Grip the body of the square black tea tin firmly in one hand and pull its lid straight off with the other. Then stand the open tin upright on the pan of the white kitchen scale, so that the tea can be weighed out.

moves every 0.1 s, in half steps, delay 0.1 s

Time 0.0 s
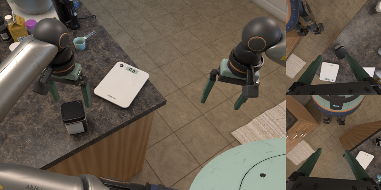C553 R558633343500600500402500519080e617586305 L456643349500600500402500519080e429596283

hold
R497500501498504499500 L496504500497494501500
R492502503496508500500 L487508500493486501500
R486504507493512501500 L478514501484474501500
R483506508492514503500 L471520500478464501500
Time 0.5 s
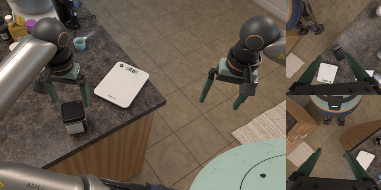C553 R557633343500600498403500523080e616586306 L454644349500600496401500511080e430595284

R480506510489518504500 L467526500474456499500
R476506513487524505500 L465528499472450498500
R469508514486528507500 L462530500469448495500
R466508515486530507500 L464530501471448491500
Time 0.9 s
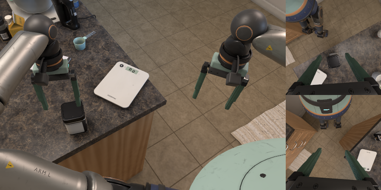C553 R552634346496599489407500538080e611588310 L446650348506597477403500476080e432593291

R466508517485532508500 L466532502472448489500
R464508516484532510500 L468532503472448485500
R463508518486532511500 L471532506474446481500e488530534
R462510520486532511500 L472532509476446480500
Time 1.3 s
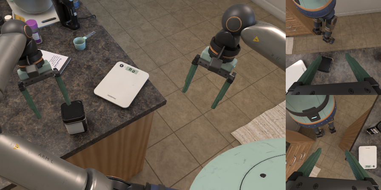C553 R544636349485597480419500559080e605592314 L439657349528588463420500440080e430598299

R462510520485532513500 L473532510479448479500
R464508521487532514500e490514511 L475534511482448476500
R464508521489532515500 L474536512483448475500e468566503
R462508520491532515500 L476536513486448474500e459586490
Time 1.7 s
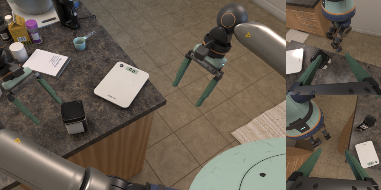C553 R536638354471592475436500577080e602596318 L433664351557575468451500413080e426607304

R464510521491532515500 L480536515489448471500e457598473
R467508520491530514500 L483538518494448471500e468582470
R475506517494524513500 L489534515496456476500
R484504510498514508500 L493522510499472484500
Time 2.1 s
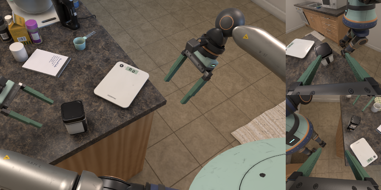C553 R528640358456587477455501589080e602599320 L429673354581558490488500401080e418626300

R493502506500508504500 L497514505499482488500e496510489
R491502505498506504500 L497514505500484491500e494516484
R491502505498506504500 L497514505500484491500e493520481
R491502505498506504500 L497512505500484491500e492526479
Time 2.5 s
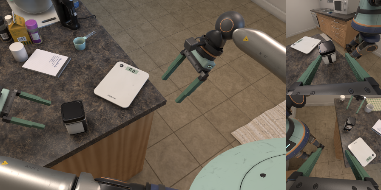C553 R526640360451585479462500592080e604600320 L428676356586551503503500400080e416630297

R494502504498506504500 L497512505502484492500e492524479
R494502504498506504500 L500512504502486492500e494520480
R493502506500506504500 L502512505502488492500e496520480
R493502506501506503500 L502512505502488492500e496524476
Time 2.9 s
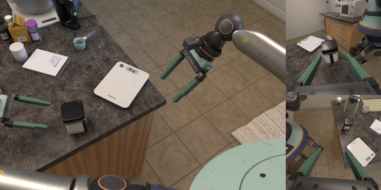C553 R524641360448583481466500594080e604600321 L428679357588545513515500401080e415635292

R494500504499506502500 L502512505501486494500e494522475
R494500504498506504500e500498500 L500510504501486494500e496522476
R493502506498508504500e504502500 L503512503502486492500e498524475
R493502506498508504500 L503510503502488492500e500520480
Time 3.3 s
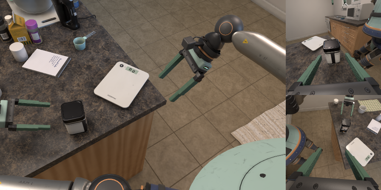C553 R523641362445582483470500596080e605600320 L428681358589540523525500403080e414640288

Le502510492
hold
L500500500
hold
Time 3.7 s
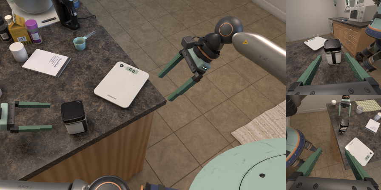C553 R522641362443581484473500596080e605601321 L428682358589537526528500404080e414642285

L504504502
L512510503
L521522507
L530536512500498500500
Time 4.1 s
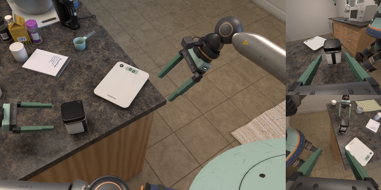C553 R522641362443581484473500596080e605601321 L430684359589537526528500404080e414642285

L540540514
L550538516
L555532519
L556526517
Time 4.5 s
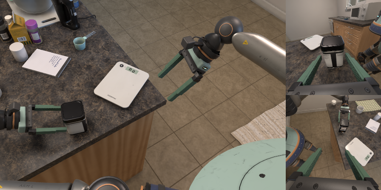C553 R522641362443581484473500596080e605601321 L440692362589537527529500404080e414644285

L552522516
L542520513
L533514511500498500500
L523510506
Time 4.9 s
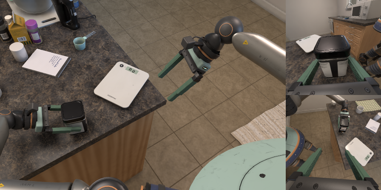C553 R522641362443581484473500596080e605601321 L450697365589538527529500404080e414645286

L512506503
L504502502
hold
L500500500500500500460
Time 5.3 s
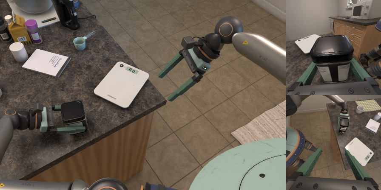C553 R522641362443581484473500596080e605601321 L452698366589537527530500404080e414646286

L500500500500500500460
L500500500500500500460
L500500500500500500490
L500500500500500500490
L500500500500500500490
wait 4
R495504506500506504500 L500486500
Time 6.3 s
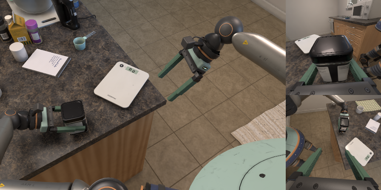C553 R522641362443581484473500596080e605601321 L453698366589537527530500404073e414646286

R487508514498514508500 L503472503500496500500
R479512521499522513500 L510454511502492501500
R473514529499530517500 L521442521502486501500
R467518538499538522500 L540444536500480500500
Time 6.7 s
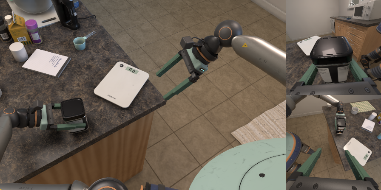C553 R519643365437577489482500598080e607602321 L453693367588538530532500405074e414646283

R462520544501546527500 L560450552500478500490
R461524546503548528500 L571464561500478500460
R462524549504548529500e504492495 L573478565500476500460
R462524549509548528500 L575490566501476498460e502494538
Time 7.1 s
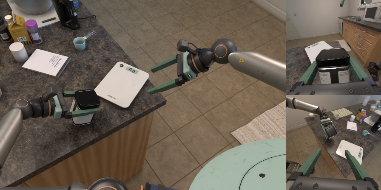C553 R512647374424565511515500599080e611603321 L465683378582538543547500412075e414645282

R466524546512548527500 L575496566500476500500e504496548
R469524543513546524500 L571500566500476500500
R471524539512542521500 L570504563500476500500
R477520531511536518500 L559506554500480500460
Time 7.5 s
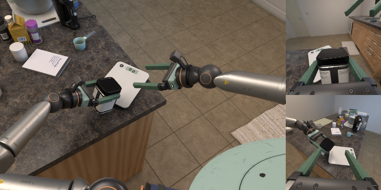C553 R504653384423547543548500588080e605599320 L481681393573538557562500421073e415644292

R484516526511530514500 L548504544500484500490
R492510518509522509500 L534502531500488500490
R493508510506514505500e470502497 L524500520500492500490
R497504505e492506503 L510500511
